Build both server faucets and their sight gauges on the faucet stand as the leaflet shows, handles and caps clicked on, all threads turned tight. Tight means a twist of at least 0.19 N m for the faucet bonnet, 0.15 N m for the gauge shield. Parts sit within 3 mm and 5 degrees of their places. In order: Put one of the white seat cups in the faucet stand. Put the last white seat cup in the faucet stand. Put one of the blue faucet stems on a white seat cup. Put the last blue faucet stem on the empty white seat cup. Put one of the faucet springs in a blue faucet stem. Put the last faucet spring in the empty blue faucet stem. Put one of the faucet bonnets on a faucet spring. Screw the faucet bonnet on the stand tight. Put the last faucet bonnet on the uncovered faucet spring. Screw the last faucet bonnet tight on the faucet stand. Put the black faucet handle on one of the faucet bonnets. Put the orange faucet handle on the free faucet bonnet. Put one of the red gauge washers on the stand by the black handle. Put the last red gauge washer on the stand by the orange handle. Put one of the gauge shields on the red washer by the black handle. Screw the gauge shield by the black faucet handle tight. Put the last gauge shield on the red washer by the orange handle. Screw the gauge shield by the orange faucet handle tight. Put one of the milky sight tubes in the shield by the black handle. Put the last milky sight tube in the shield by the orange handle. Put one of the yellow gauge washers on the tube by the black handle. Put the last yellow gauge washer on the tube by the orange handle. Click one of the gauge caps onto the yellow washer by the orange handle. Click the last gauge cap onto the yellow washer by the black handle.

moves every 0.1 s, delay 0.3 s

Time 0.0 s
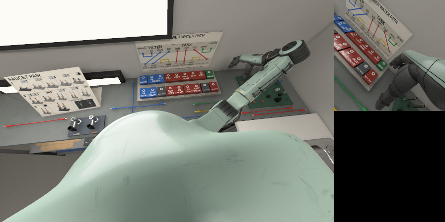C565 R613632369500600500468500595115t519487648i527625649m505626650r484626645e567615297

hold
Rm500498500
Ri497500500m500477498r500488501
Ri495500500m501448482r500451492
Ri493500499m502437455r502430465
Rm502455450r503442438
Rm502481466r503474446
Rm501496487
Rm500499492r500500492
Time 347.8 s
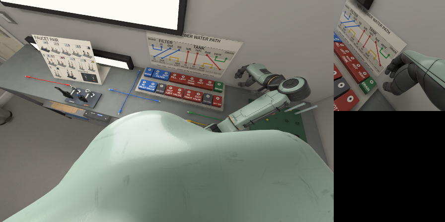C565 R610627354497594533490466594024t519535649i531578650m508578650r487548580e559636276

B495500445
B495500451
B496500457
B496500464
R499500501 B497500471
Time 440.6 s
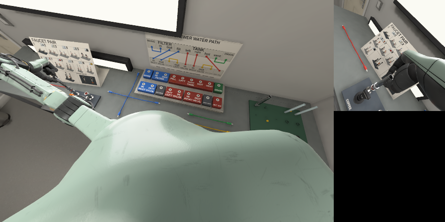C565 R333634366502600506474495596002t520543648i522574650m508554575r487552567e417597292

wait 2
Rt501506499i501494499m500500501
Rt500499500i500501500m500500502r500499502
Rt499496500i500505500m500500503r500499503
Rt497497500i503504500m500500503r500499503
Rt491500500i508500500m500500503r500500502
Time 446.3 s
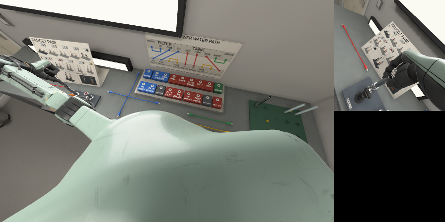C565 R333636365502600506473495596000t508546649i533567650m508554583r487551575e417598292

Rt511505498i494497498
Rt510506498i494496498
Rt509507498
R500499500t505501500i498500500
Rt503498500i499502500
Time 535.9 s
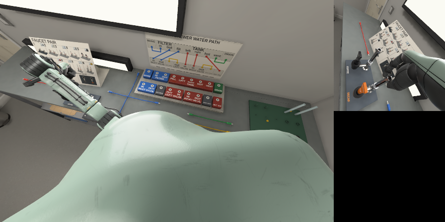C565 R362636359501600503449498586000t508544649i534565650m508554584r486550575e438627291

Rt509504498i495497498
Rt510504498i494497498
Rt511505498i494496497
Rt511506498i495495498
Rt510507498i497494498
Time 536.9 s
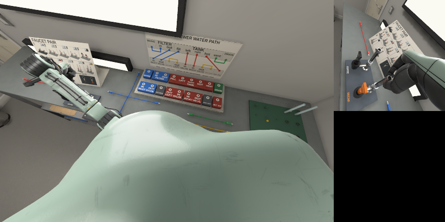C565 R362636359501600503449498586005t521538649i522571651m508554584r486550575e438627291

Rt487503500i512497500
Rt486507500i513494500
Rt491508499i508493499
Rt499508499i502493499
Rt505508499i497492498
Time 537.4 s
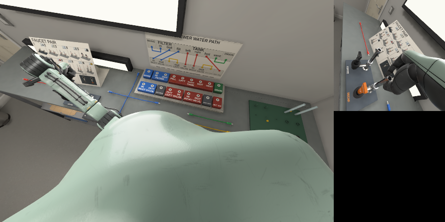C565 R362636359501600503449498586009t515536649i529574651m508554584r486550575e438627291

Rt507508499i495492498
Rt507505500i496496499
hold
Rt507504500i496497499
Rt509504499i495497499
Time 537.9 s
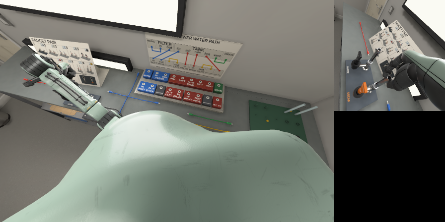C565 R362636359501600503449498586000t509544649i534564650m508554584r486550575e438627291

Rt510504498i494497498
Rt511505498i495497498
Rt511506498i495496498
Rt510507498i496494498
Ri497494498
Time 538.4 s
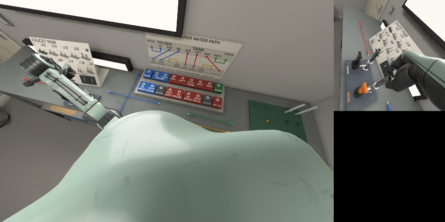C565 R362636359501600503449498586001t512541649i529568651m508554584r486550575e438627291

Rt505500500i498501500
Rt503497500i499504500
Rt501497500
Rt495498499i504502499
Rt489501500i510499500
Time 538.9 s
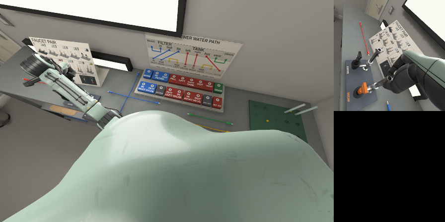C565 R362636359501600503449498586005t521538649i522571651m508554584r486550575e438627291

Rt485505500i513495500
Rt488507500i511494500
Rt495508499i504493499
Rt503508500i498493499
Rt507508499i495492498
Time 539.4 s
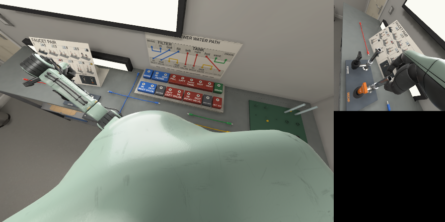C565 R362636359501600503449498586007t512537649i531573651m508554584r486550575e438627291

Rt508505500i496495499
hold
Ri497496499
Rt507504499i497496498
Rt508504499i497497498
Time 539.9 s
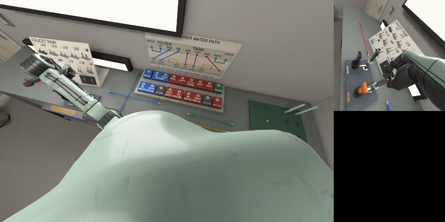C565 R362636359501600503449498586000t509544649i533565650m508554584r486550575e438627291

Ri496497498
Rt508505499
Rt508505498i496496498
Rt508505498
Rt506506498
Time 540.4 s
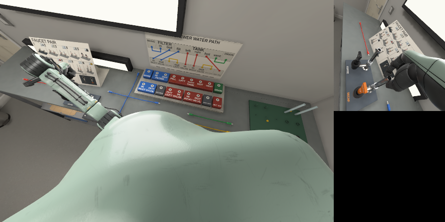C565 R362636359501600503449498586000t511542649i530567650m508554584r486550575e438627291

Rt503503499i500498499
Rt501498500i502503500
Rt500497500i502505500
Rt502497500i500504500
Rt504497500i497503500
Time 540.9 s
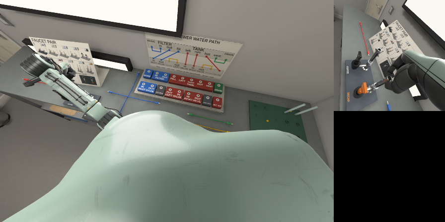C565 R362636359501600503449498586003t514539649i527570650m508554584r486550575e438627291

Rt506498500i495502500
Rt505499500i495501500
Rt499500500i500501500
Rt499501500i497501500m500499504r500499503
Rt500501500i497501500m500499505r500498505
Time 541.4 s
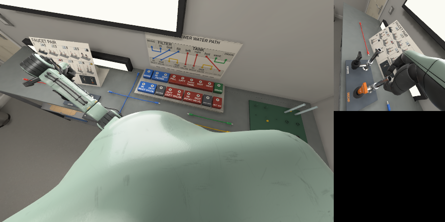C565 R362636359501600503449498586010t518535649i526575650m508554584r486550575e438627291

Rt501502500i497500500m500499504
Rt501505500i500496500
Rt500505500i500494500
Rt501500500i500494500
Rt500499500
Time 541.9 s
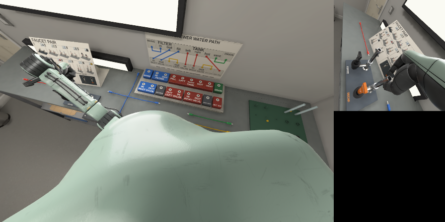C565 R362636359501600503449498586009t519536649i521576650m508553589r487548579e438627291

Rt501506498i501496498m500500499r500500499
Rt501509498i501495498m500500496r500500497
Rr500500496
Rm500500496r500500496
Ri501494498m500500496r500500497
Rm500500496r500500497
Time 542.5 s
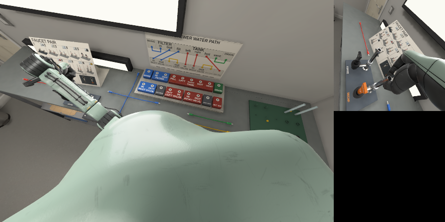C565 R362636359501600503449498586005t520538649i521571650m508553588r487548578e438627291

hold
Rm500500497r500501497
hold
hold
Rm500500499r500501499
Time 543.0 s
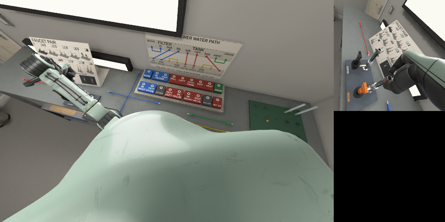C565 R362636359501600503449498586005t520538649i522572650m508553582r487548573e438627291

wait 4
Rt501504499i501496499m500500501r500500501
Rt500497500i500504500m500500503r500500502
Rt499495500i501505500m500500504r500499503
Rt494497500i505503500r500499503
Rt489502500i510498500m500500503r500500503
Rt486507500i512494500
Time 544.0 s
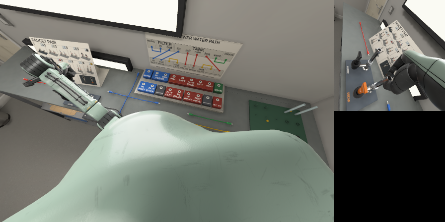C565 R362636359501600503449498586007t520537649i522573650m508553581r486550572e438627291

Rt490508500i509492500m500500502r500500502
Rt497508500i503493500
Rt504508500i498493499m500500502r500500502
Rt506508499i495492498
Rt507504500i496495499r500500501
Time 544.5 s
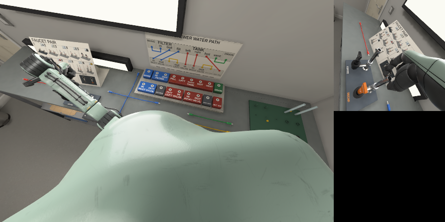C565 R362636359501600503449498586001t504541649i536569650m508553585r487549576e438627291

Ri497497499
Rt507502499i497497498
Rt508502499i496498498
Rt510502499i495498498m500500501r500500501
Rt510503499i494498498
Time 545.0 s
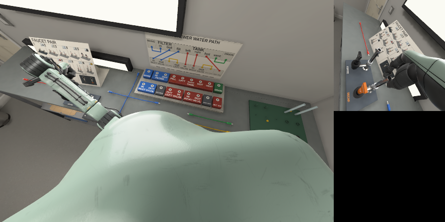C565 R362636359501600503449498586000t507545649i532565650m508553587r486549577e438627291

Rt511504498i494497498
Rt511505498i495495498
hold
Rt504499500i498501500
Rt503497500i499504500
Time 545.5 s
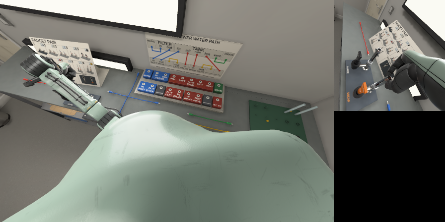C565 R362636359501600503449498586003t515539649i524571650m508553588r486549578e438627291

Rt502496500i499505500
Rt498497500i503504500
Rt491500500i509500500
Rt486505500i513495500
Rt486508500i512492500
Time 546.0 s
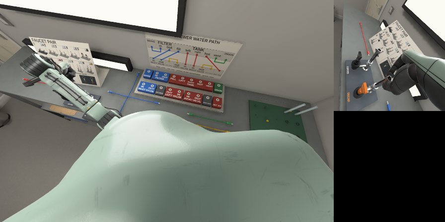C565 R362636359501600503449498586010t521535649i521575650m508553588r486549578e438627291

Rt493508500i506493500
Rt501508499i500493499
Rt506508499i496492498
Rt506507499i495493498
Rt506504500i496497499
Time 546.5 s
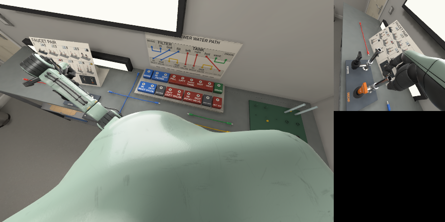C565 R362636359501600503449498586000t504542649i536568650m508553588r486549578e438627291

Rt507503500
Rt508502500i496498499
Rt509502499i495498498
Rt510503499i494498498
Rt510504498i494497498
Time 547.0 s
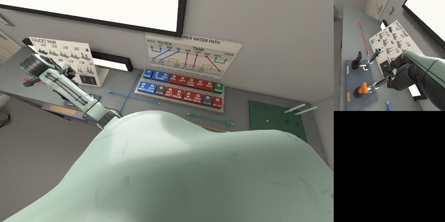C565 R362636359501600503449498586000t508544649i532566650m508553588r486549578e438627291

Rt510505498i495496498
Rt509506498
hold
Rt504498500i499503500
Rt503495500i499506500
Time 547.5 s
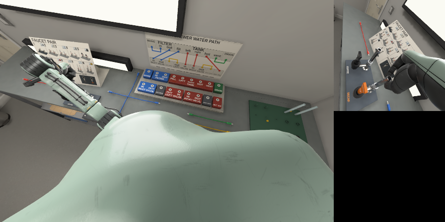C565 R362636359501600503449498586004t517539649i523571650m508553588r486549578e438627291

Rt500496500i500505500
Rt493498500i506502500
Rt487503500i512497500
Rt485507500i513493500
Rt490509500i508492500
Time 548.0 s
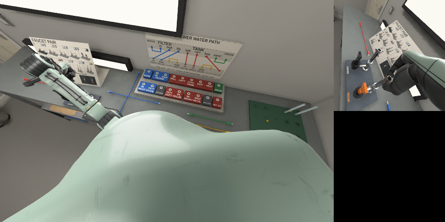C565 R362636359501600503449498586011t520534649i522576650m508553588r486549578e438627291

Rt498508500i502493500
Rt504508499i497492499
Rt507508499i495492498
Rt506504500i496496499
Rt507503500
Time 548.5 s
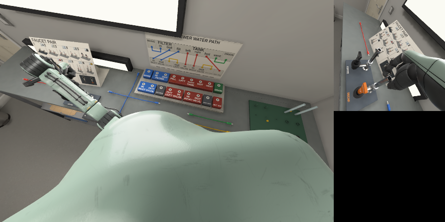C565 R362636359501600503449498586000t505544649i536567650m508553588r486549578e438627291

Rt508502500i497498499
Rt509502499i496498498
Rt509503499i494498498
Rt510503498i494497498
Rt510504498i494496498
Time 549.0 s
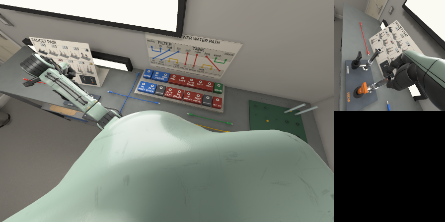C565 R362636359501600503449498586000t509543649i531566650m508553588r486549578e438627291

Rt510505498i496495498
hold
Rt504499500i498502500
Rt503496500i499505500
Rt501496500i499505500
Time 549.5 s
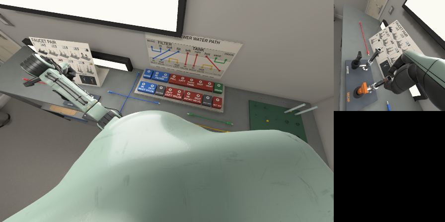C565 R362636359501600503449498586004t518538649i522570650m508553588r486549578e438627291

Rt496498500i504503500
Rt489501500i510499500
Rt485506500i513495500
Rt487508500i511493500
Rt495508500i505493500
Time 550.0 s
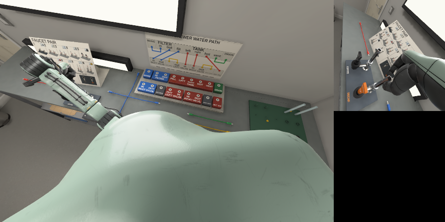C565 R362636359501600503449498586011t518534649i524575650m508553588r486549578e438627291

Rt502508500i499492499
Rt506508499i495492498
Rt507505500
Ri497497499
Rt506503500
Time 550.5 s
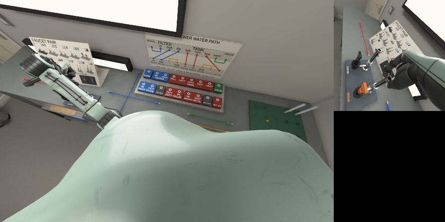C565 R362636359501600503449498586000t506544649i535565650m508553588r486549578e438627291

Ri498497499
Rt506503499
Rt506503499i497497499
Rt507503499
Ri497497498
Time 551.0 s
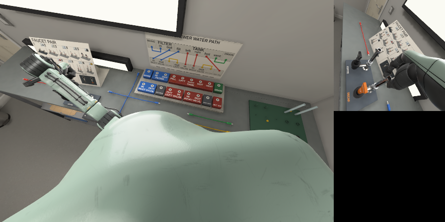C565 R362636359501600503449498586000t508544649i532565650m508553588r486549578e438627291

Ri498497498
Rt501500500i500502500
Rt499498500i502503500
Rt498496500i503504500
Rt498497500i503503500
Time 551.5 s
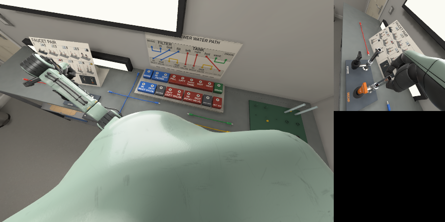C565 R362636359501600503449498586000t510542649i530568650m508553588r486549578e438627291

Rt496500500i503500500
Rt496503500i504498500
Rt496504500i504496500
Rt499505500i502496500
Rt502505500i498495499
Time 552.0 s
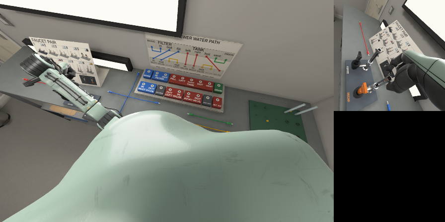C565 R362636359501600503449498586004t506539649i534571650m508553588r486549578e438627291

Rt506507500i495493499
Rt507507499i495493498
Rt507504500i497496499
hold
Rt506503500
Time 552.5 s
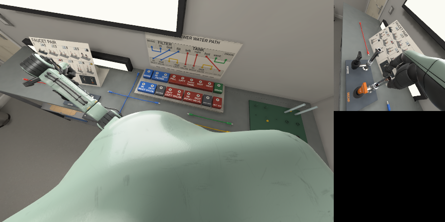C565 R362636359501600503449498586000t506545649i534565650m508553588r486549578e438627291

Ri498497499
hold
hold
hold
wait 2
Rt504504499
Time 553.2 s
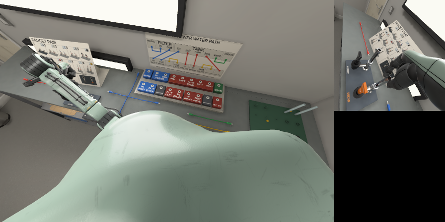C565 R362636359501600503449498586000t507544649i532565650m508553588r486549578e438627291

Rt500500499i502501499
Rt497497500i504504500
Rt498496500i502505500
Rt503494500i498506500
Rt509493500i492506500
Rt513494500i489506500
Rt499500500i501500500
